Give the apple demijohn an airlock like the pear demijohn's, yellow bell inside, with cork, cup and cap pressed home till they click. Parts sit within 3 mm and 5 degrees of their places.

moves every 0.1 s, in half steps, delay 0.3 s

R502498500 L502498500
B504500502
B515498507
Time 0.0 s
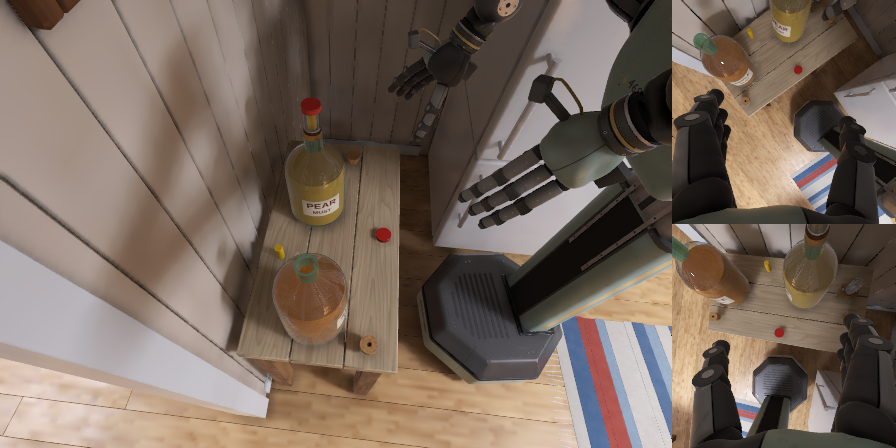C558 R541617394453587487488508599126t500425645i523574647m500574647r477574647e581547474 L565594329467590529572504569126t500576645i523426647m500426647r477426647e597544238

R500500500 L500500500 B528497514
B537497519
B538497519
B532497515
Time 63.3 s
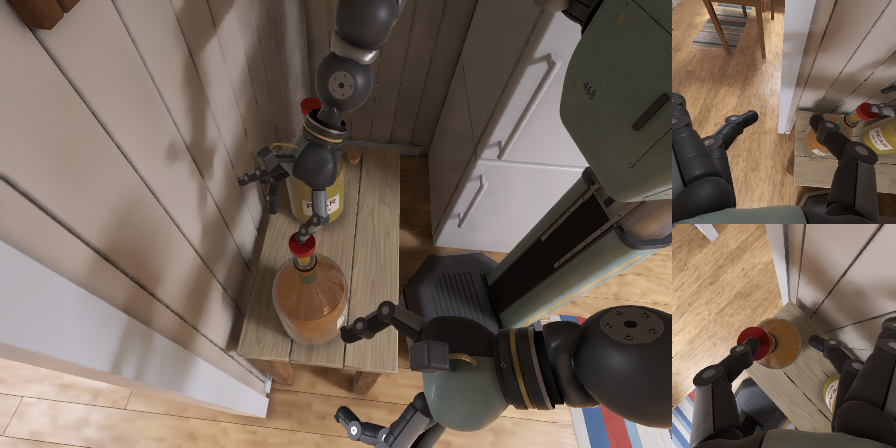C558 R482617327461584461432503573058t500461646i523602629m500537647r477601631e537551424 L506593265418557507508500600060t500540645i523398629m500462646r477397629e623568217

R554446554490496512500m500506500
R563464572488494512500e520494606
R565480582486494513500e528506617
R566494578486494513500
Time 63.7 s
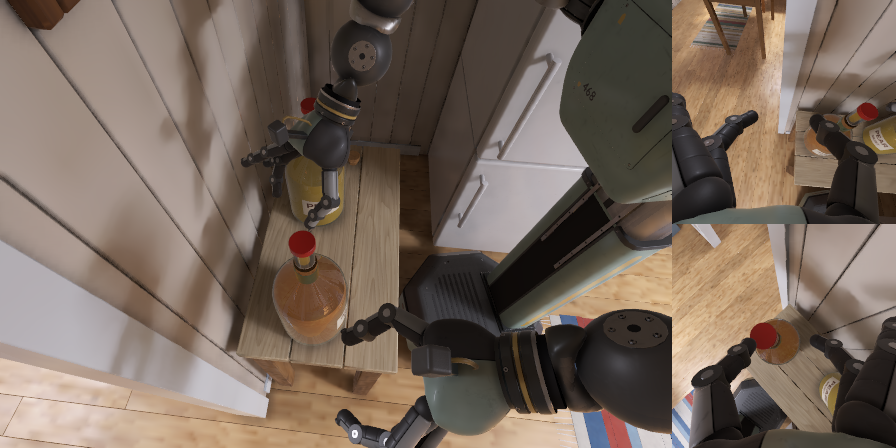C558 R487606330457580459431500573065t500457646i523602629m500539647r477601631e539546429 L507593264418557507508500600060t500540645i523398629m500462646r477397629e623568217

R564506564490496510500
R555512547493496507500
R542510531495496505500
R523506518
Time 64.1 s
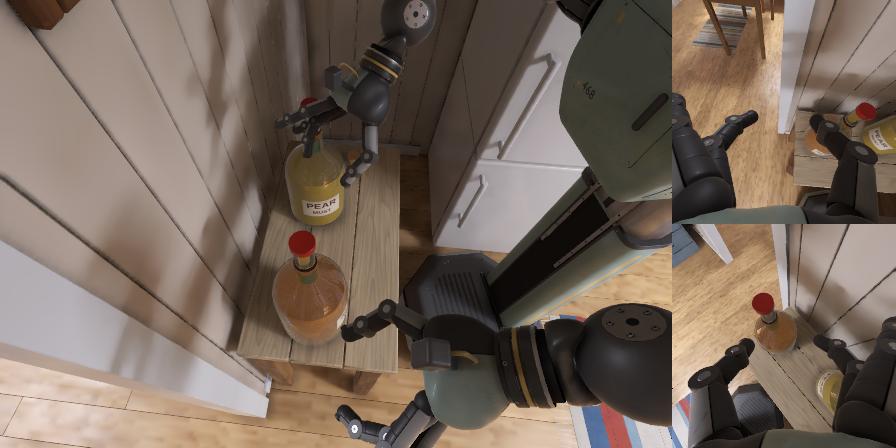C558 R501602346451571450429500570069t500455645i523603629m500542647r477601631e545546453 L507592265418557507508500600060t500540645i523398629m500462646r477397629e623568217

R510502508
hold
hold
hold
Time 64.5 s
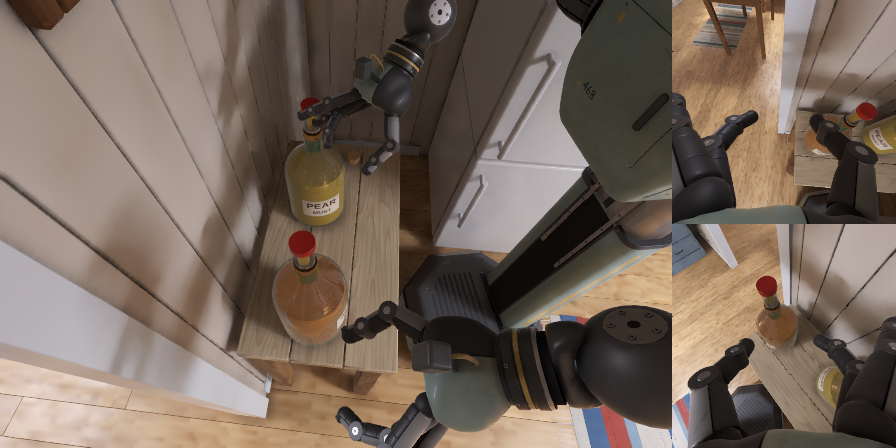C558 R508604352450568447427500569069t500455645i523603629m500542647r477601631e550550464 L507592265418557507508500600060t500540645i523398629m500462646r477397629e623568217

hold
hold
hold
hold
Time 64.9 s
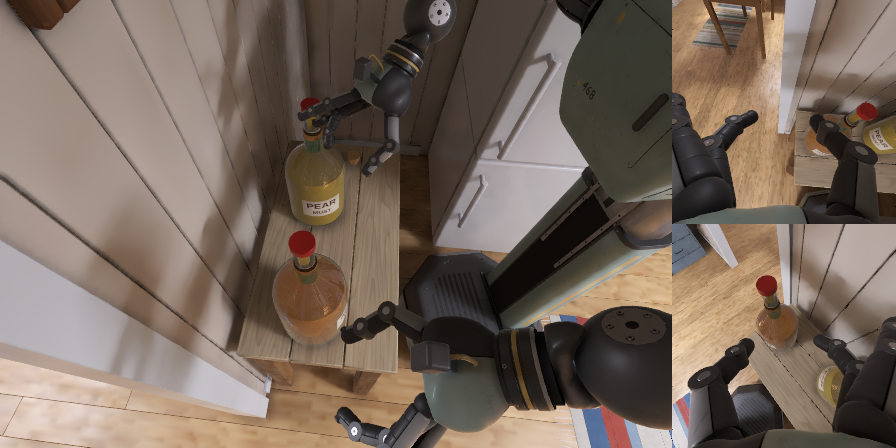C558 R508604352450568447427500569069t500455645i523603629m500542647r477601631e550550464 L507593265418557507508500600060t500540645i523398629m500462646r477397629e623568217

hold
hold
hold
hold
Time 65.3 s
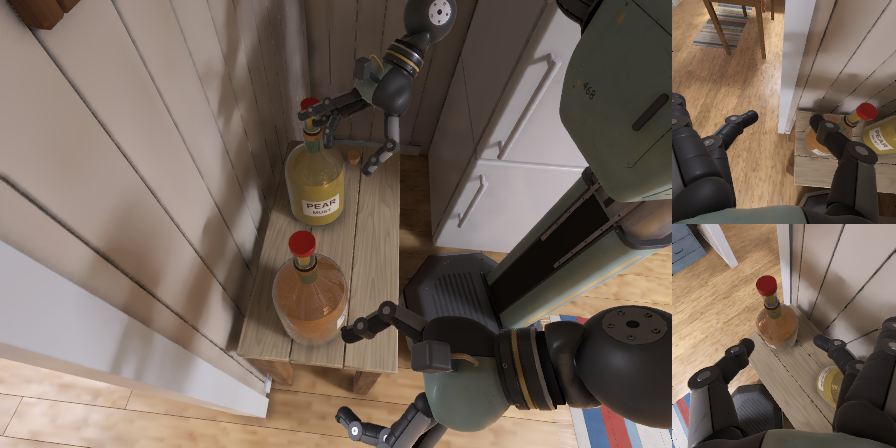C558 R508604352450568447427500569069t500455645i523603629m500542647r477601631e550550464 L507593265418557507508500600060t500540645i523398629m500462646r477397629e623568217

done
